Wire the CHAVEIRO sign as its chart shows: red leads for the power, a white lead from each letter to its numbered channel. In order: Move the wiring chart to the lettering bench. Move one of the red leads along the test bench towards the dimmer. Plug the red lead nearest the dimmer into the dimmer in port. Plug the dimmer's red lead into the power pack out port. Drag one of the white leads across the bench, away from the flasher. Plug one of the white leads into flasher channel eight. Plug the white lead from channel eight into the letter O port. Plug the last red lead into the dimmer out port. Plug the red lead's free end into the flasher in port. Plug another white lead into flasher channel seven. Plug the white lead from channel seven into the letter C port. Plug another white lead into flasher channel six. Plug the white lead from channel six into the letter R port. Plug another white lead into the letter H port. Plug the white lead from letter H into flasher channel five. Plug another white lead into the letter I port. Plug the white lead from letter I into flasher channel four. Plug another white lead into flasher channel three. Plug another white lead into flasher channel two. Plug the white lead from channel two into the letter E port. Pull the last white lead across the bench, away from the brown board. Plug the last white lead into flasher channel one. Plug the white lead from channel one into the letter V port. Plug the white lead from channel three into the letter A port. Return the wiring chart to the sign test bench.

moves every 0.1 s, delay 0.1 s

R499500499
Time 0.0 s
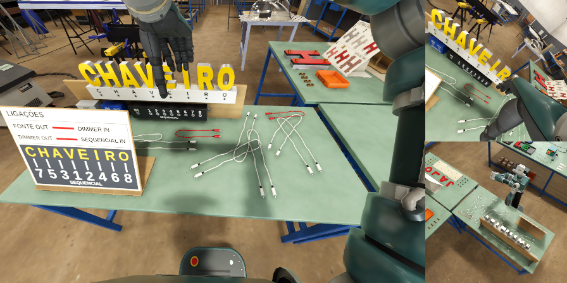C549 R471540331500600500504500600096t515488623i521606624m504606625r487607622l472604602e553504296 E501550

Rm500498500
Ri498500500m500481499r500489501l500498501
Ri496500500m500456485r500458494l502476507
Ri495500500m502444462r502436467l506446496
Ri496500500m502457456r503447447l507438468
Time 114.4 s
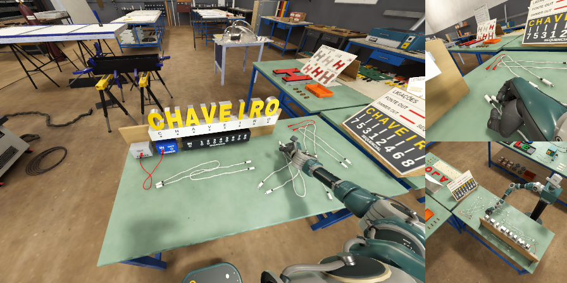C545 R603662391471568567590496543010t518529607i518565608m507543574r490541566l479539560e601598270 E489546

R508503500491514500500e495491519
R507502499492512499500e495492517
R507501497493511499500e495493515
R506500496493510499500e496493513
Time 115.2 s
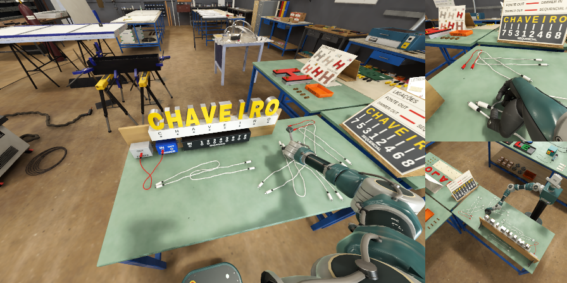C545 R609664390492580559599500513010t518529607i518565608m507543574r490541566l479539560e598592281 E489546

hold
hold
hold
hold
R498499505
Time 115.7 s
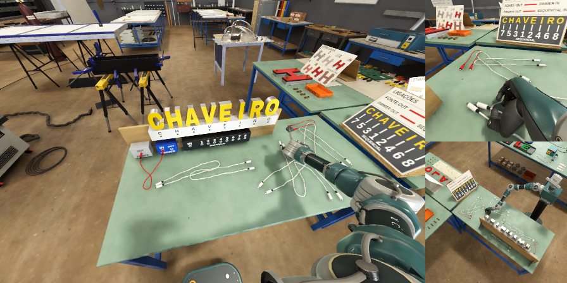C545 R610663389493581558599500512010t518529607i518565608m507543574r490541566l479539560e598591282 E489546

R498500512
R497503515
R498506513500501500500
R498508509
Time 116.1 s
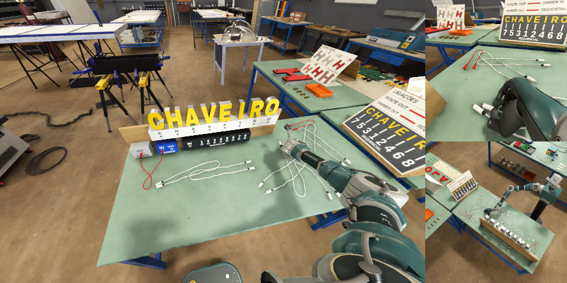C545 R609665395493581558599500512010t518529607i518565608m507543574r490541566l479539560e595593285 E489546

R499511504500501500500
R499511501
R499509499
R499505498
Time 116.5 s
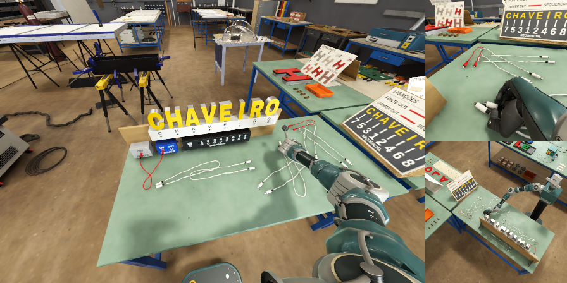C545 R609670397493581558599500511010t518529607i518565608m507543574r490541566l479539560e590597289 E489546

hold
Rr500500501
hold
Rt499499500
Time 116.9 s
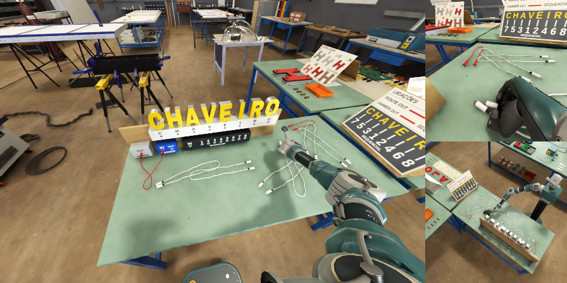C545 R609670397494581558599500511010t518529607i518565608m507543574r490540566l479539560e589597290 E489546

R499503498
R499506498
R499507498
Rt499500500
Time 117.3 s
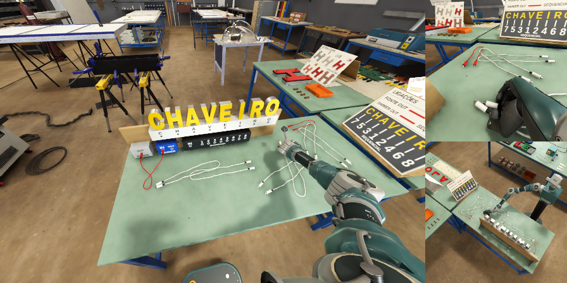C545 R609670397494581558599499511010t518529606i518565608m507543574r490540566l479539560e589598290 E489546

hold
hold
hold
R499505498
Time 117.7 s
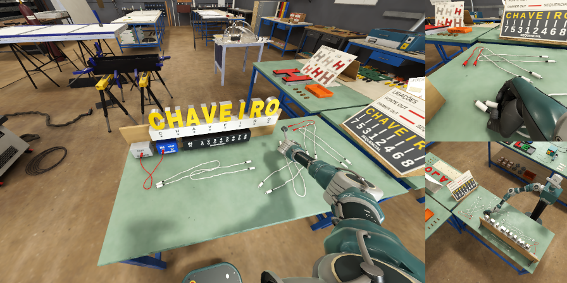C545 R610670398494581558599499511010t518529606i518565608m507543574r490540566l479539560e589598291 E489546

R499503498t499502501i500497500
Rt500505500i501495500
Ri501495500
Rt500504500i501495500
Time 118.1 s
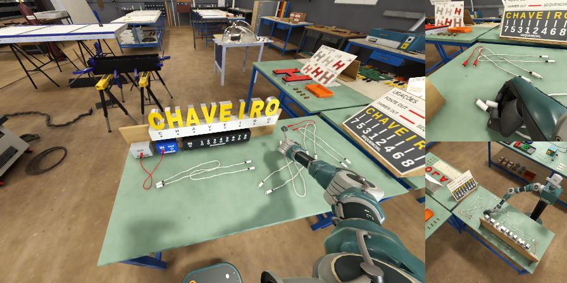C545 R609670398494582558599500511007t518531606i518562608m507543574r490540566l479539560e589598291 E489546

Ri500495500
Rt499502500i500495500
R500503498501500501500t499502500i500499500
hold
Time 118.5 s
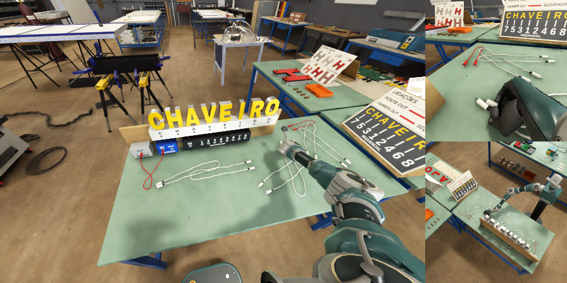C545 R609670398494581558599500511001t518534606i518557608m507543574r490540566l479539560e589598290 E489546

Rt500502499i501496498r500500499l500500499
R499503498t500504497i501493496m500500497r500500497l500500497
Rt501507496i502491495l501500497
Rm500500497r500500497
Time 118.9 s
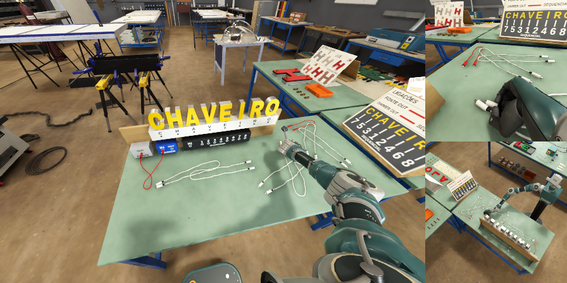C545 R610670397494581558599500511001t518534606i519556608m507543573r490540564l479539558e589598290 E489546

R498501498i502491496m500500497r500500497l501501497
R497498498m500500497
R497494498t501508496m500500497r500500497
R498488498i500491495m500500497r500501497l500500498
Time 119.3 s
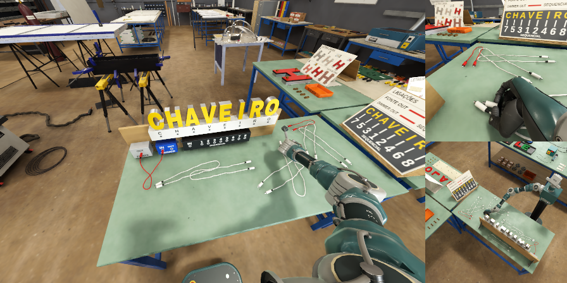C545 R609670397493581558599500511000t518534606i520556609m507543569r490540561l479540555e589597290 E489546

R499482498t501508497i500492496m500500497l500500498e507490499
R499476498t500505498i500494497m500500497r500501497l500500498
R499474499t500504498i501495497m500501498l500501498
R500483499r500501498
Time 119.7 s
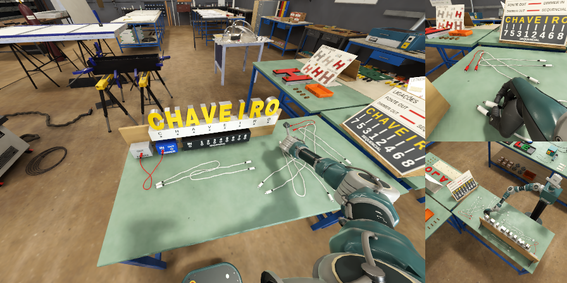C545 R609662397493581558599500511000t517534607i519555609m507543565r490541558l478540553e593594288 E489546

hold
R499499499r500501500
hold
R497497498
R487489493500500502500
